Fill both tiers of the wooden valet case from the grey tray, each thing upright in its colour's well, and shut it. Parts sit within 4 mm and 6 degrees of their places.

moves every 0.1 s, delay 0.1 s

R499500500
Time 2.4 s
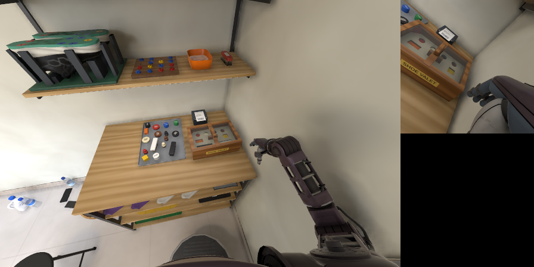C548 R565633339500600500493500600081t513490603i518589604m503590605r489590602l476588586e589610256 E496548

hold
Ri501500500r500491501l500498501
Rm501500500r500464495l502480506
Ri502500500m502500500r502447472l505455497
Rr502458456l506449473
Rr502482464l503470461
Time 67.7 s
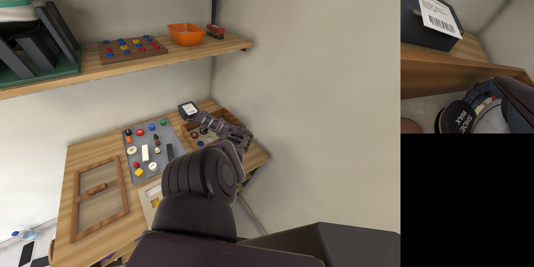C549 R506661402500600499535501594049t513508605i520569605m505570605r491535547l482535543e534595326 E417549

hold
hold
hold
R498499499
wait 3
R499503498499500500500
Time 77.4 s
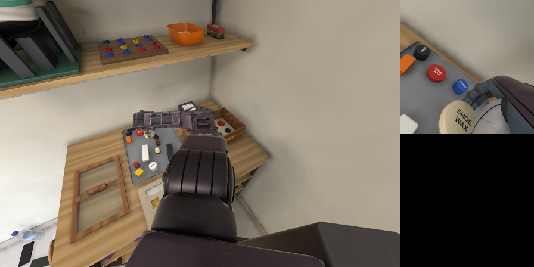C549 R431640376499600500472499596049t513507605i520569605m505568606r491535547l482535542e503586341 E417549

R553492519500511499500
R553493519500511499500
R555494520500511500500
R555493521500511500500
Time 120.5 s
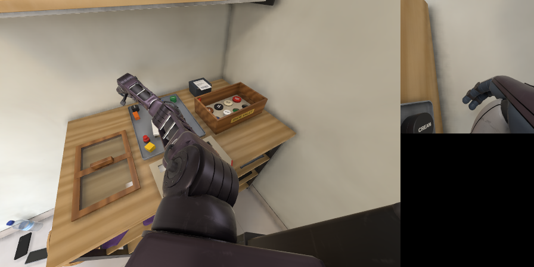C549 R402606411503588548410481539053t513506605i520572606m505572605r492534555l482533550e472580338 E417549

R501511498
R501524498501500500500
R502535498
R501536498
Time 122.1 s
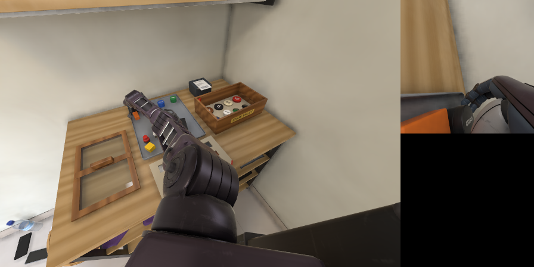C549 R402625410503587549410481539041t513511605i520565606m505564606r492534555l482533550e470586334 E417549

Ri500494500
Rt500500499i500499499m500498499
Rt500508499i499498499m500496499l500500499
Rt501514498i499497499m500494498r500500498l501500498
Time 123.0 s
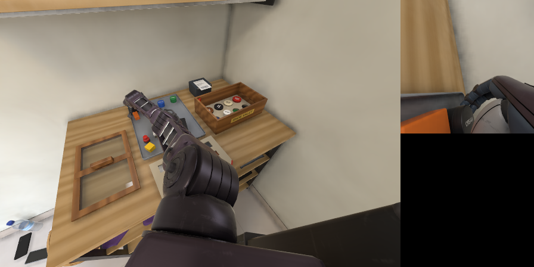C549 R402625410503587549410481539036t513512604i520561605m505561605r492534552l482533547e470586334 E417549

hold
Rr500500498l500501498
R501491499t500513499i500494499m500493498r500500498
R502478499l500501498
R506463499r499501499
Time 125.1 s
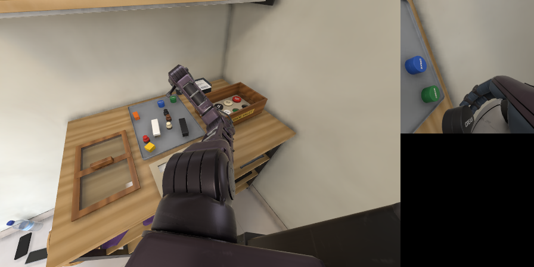C549 R474596413524587543436481575036t512512605i520560606m505561605r492536547l482535543e521592335 E417549

R561498502500512499500e539487488
R560497502500512499500e529495487
R559497502500512499500e521501487
R560498502500512499500e517503487
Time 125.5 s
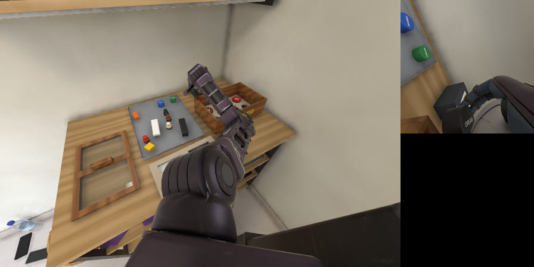C549 R498595414531587538449482584036t512512605i520560606m505561605r492536547l482535543e536588330 E417549

R559498502500511499500e516501488
R559498502501511499500e515500489
R558497502501511499500e513499490
R559498502500512499500e510498492
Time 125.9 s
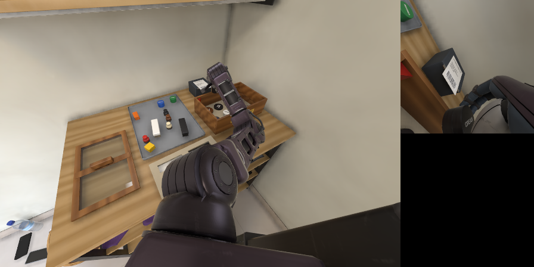C549 R522595415537587533462482591036t512512605i520560606m505561605r492536547l482535543e542588325 E417549

R559498502500512499500e507498495
R559502502500512499500
R558507502500513499500
R553518501500512499500
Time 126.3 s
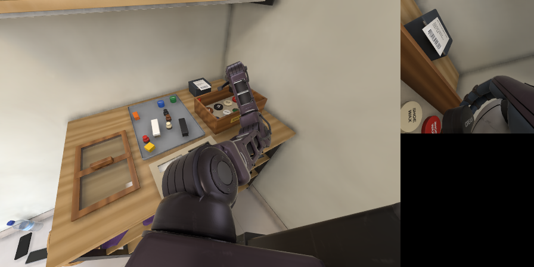C549 R546595416542587527477482596036t512512605i520560606m505561605r492536547l482535543e546587323 E417549

R546531501501510499500
R534541500501506499500
R521546500
R510542499500501500500
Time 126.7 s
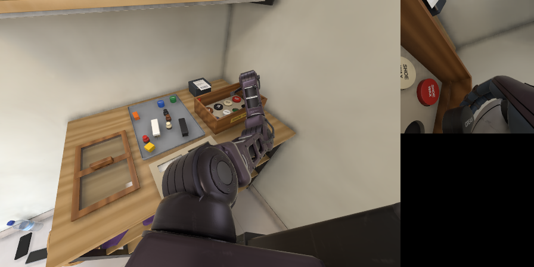C549 R565605417545587521489482598036t512512605i520560606m505561605r492536547l482535543e547589320 E417549

R503533499
R499521499
hold
hold
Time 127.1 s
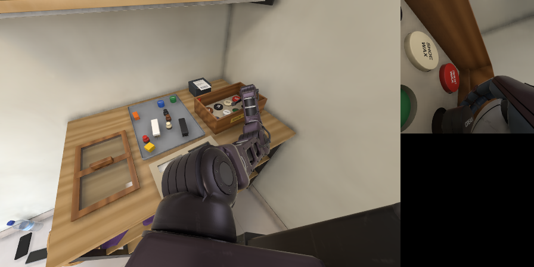C549 R568619417545587520490482598036t512512605i520560606m505561605r492536547l482535543e545593319 E417549

R499499499
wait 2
R497500498503500499500
R496502498505500498500
R496504498
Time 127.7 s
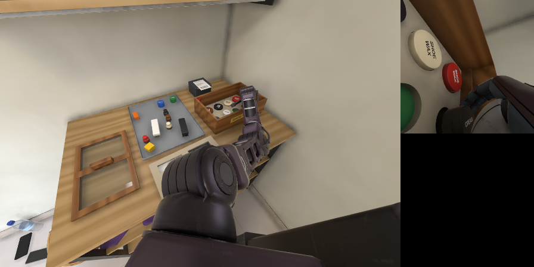C549 R568620417546586522490481598036t512512605i520560606m505561605r492536547l482535543e545594318 E417549

R497505499t501511499i499495499m501494499
Rt500504500i500498500m500498500
Rt500499500i500501500m500501500
Rt500497500i500503500m499503500
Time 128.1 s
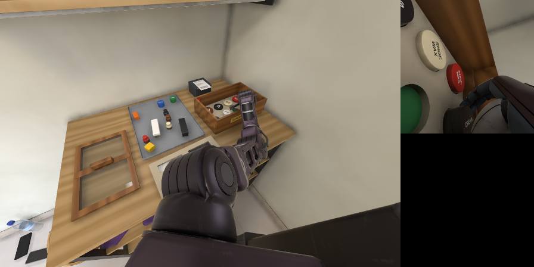C549 R567622417547585524490478597037t512511605i520560606m505561606r492536547l482535543e544596317 E417549

R499499498t500495500i500505500m500505500
Ri500509500m500507500r500500503l500499503
Rt500500499i500506500r500499503
Rt500503500r500498506l501498505
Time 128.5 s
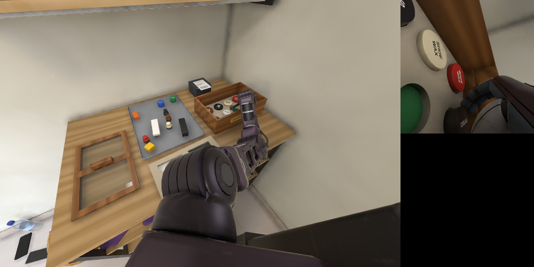C549 R567622417547585524490478597047t512506605i520566606m505566606r492536547l482535543e544596317 E417549

Rr500500504l500500503
Rr500500503l500500502
Rr500500502l500500501
Rl500500501
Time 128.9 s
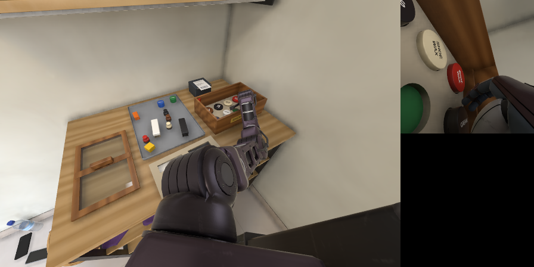C549 R567622417547585524490478597048t512509605i520569606m505569606r492534554l482534548e544596317 E417549

Rr500500502l500500501
hold
Rr500500501
Rl501499501
R498499500
R497499500
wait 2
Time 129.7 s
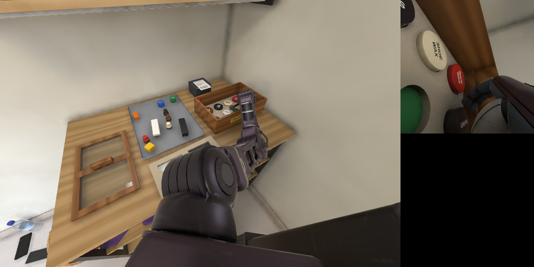C549 R567622417547585524490478597048t512509605i520569606m505569606r492534555l482533550e544596317 E417549

hold
R498486499
R497472499
R492458500
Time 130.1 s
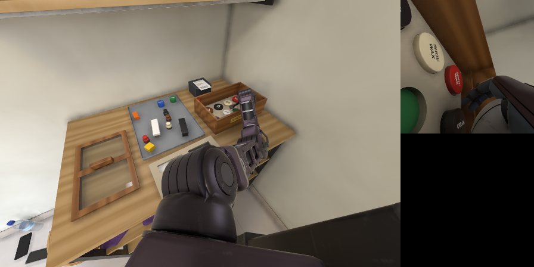C549 R566619417547585524490478597048t512509605i520569606m505569606r492534555l482533550e544596317 E417549

R485452501500500501500t500497500i500503500m500503500
R473453503500499503500
R463459505500499504500
R453470507500498506500
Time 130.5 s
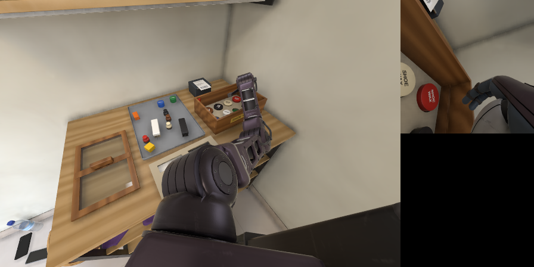C549 R559602418544586525490477597052t512507605i520572606m505572606r492534555l482533550e546591320 E417549

R447480508499498508500
R445490508499498508500
R444495508499498508500
R443497508500498507500
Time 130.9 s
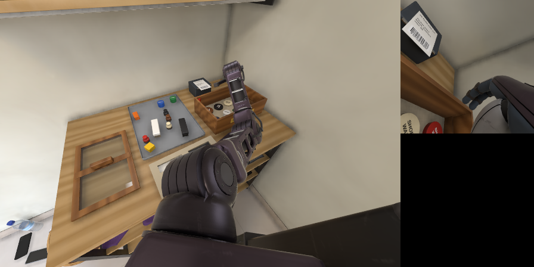C549 R539595421535590525490478597053t512507605i520572606m505572606r492534555l482533550e540588327 E417549

R443498508500498507500
R444499507500498507500
R443499508499498508500
R443498508499498508500
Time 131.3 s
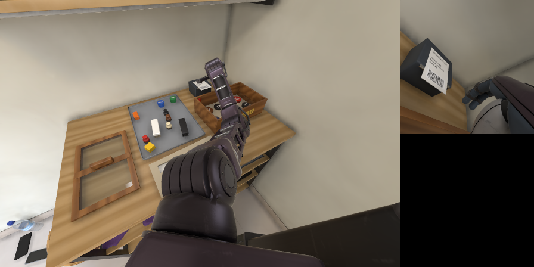C549 R517595425526593525489477597053t512507605i520572606m505572606r492534555l482533550e531588333 E417549

R444498508500498508500e477489515
R444498508500498508500e478487514
R445499508500498508500
R444499508500498507500
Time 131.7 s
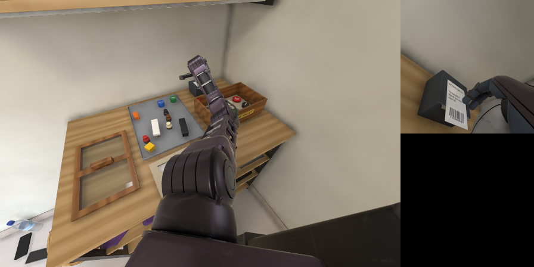C549 R495595428515596525490477597053t512507605i520572606m505572606r492534555l482533550e522584338 E417549

R444499508500498507500
R443502508499497508500
R446508507499497509500
R450518506500498508500
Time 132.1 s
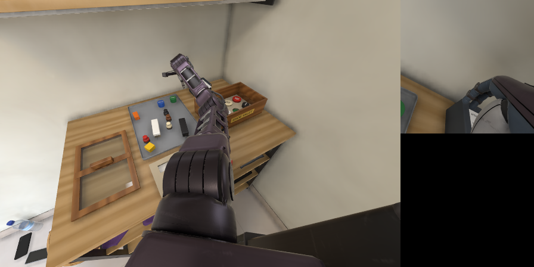C549 R473596432505597524489477597053t512507605i520572606m505572606r492534555l482533550e512577344 E417549

R456528506500498507500
R468536505500499505500
R480539502
R490534499
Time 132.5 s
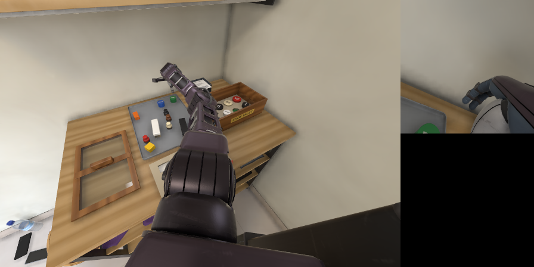C549 R458607434498597524490476597053t512507605i520572606m505572606r492534555l482533550e502573346 E417549

R496525498
R499513498
R500505498
hold
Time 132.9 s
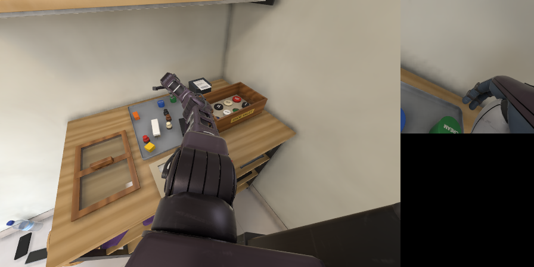C549 R456616434497597524490476597053t512507605i520572606m505572606r492534555l482533550e497577344 E417549

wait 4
R501499498
hold
R501499498
hold
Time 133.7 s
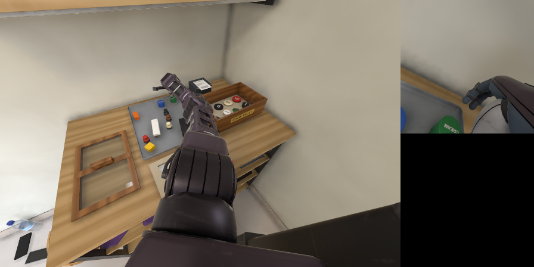C549 R456616434497597524489476596053t512507605i520572606m505572606r492534555l482533550e497578344 E417549

hold
R501509497
R501518497500499499500
R500522497
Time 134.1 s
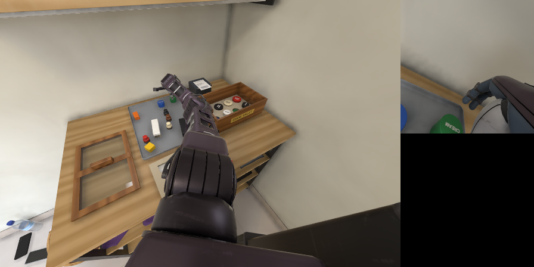C549 R456618434497597524489476596053t512507605i520572606m505572606r492534555l482533550e497578344 E417549

R500517498
R500510498
hold
hold
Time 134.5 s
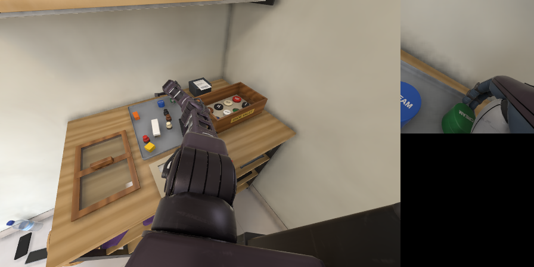C549 R456624434498597524488476596053t512507605i520572606m505572606r492534555l482533550e496581343 E417549

Rt500504500i500497500m500495500
hold
Rt500504500i500497500m500495500
Rt500504500i500496500m500494500
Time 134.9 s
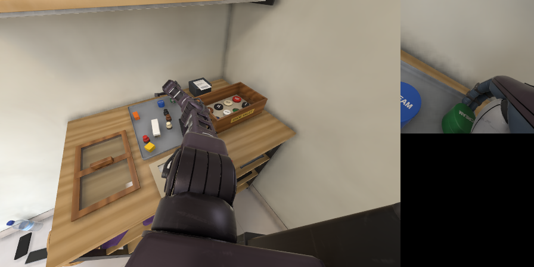C549 R456624434497597524488476596047t512510605i520570606m505568606r492534555l482533550e495581343 E417549

Ri500496500m500494500
Rt500504500i500495500m500494500
Rt500501500i500494500m500499500
Rt500500499i500494499
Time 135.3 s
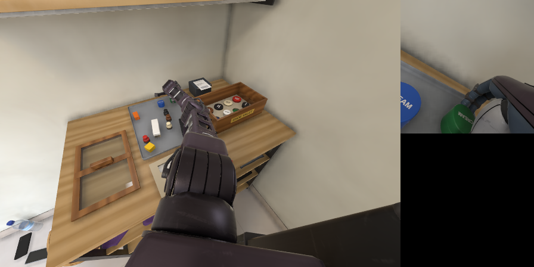C549 R456624434497597524488476596039t513512605i520564606m505563606r492534555l482533550e495581343 E417549

Ri500498499m500498499
Rt500507499i499497499m500495498
Rt501513498i499496499m500494498r500500497l500500498
Rt501512499
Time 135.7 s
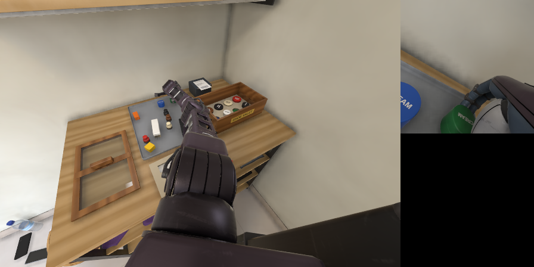C549 R456624434497597524488476596038t512512604i520562605m505561605r492534555l482533550e495581343 E417549

Rl501500498
Rr500500498l501500498
Ri500495500r500500498
Rt501511499m500494499r500500498l500500498
Rr500500498l500500498
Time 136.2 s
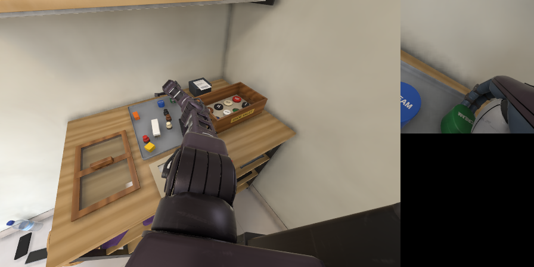C549 R456624434497597524488476596037t513513604i520562605m505561605r492534552l483533547e495581343 E417549

Rt500512499r500500498
R500491498t500512498m500494498r500500498l500501498
R500478498i499494499r500501498e508489504
R503462498t501513498
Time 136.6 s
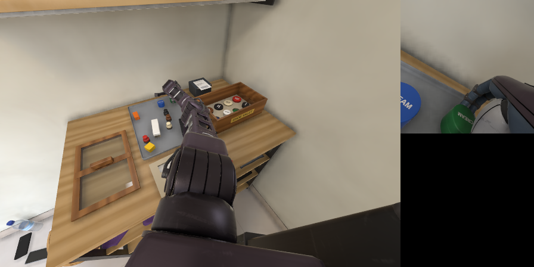C549 R456623434497597524488476596036t513513605i520562606m505561605r492534549l482533544e496581343 E417549

R506451496m500493498l500501499
R514447494r499501499
R523448490500501500500
R535457487500502500500t501514498
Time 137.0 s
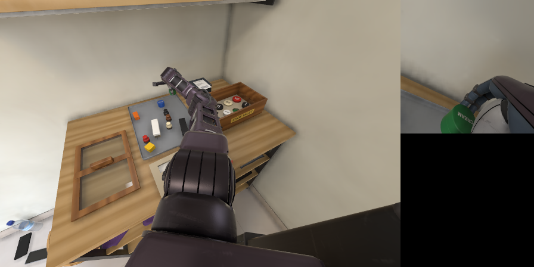C549 R458607433497597524489476596036t513513604i520562606m505561605r492535548l482535543e503573346 E417549

R546468485500504500500r500501499
R555481484500505500500
R559491484500506499500
R561498483500505499500
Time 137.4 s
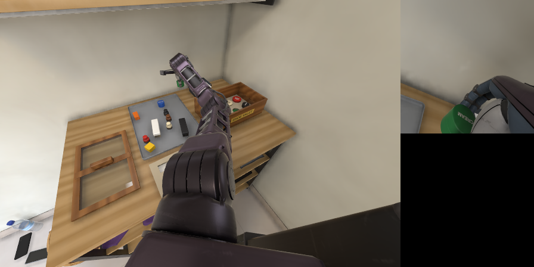C549 R474593429498597524492476597036t513513604i520562606m505561605r492536547l482535543e515578343 E417549

R560501482499505499500e531518482
R560502482499505499500e539508481
R559501482500505499500e546498480
R559501482500505500500e544497478
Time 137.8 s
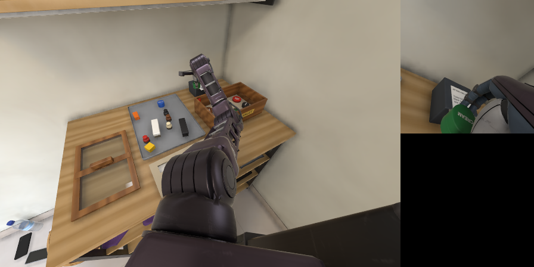C549 R498592422500597524499476597036t513513604i520562606m505561605r492536547l482535543e528586336 E417549

R558500483500504500500e535501478
R557500483499504500500e527505478
R557501483499504499500e524505478
R556504483500505499500
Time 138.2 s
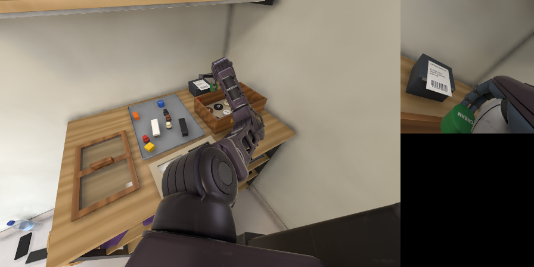C549 R521593416501597524504476597036t513513604i520562606m505561605r492536547l482535543e542586327 E417549

R556510483500505499500
R550521484500505499500
R544533487
R532542490500502500500e500521481
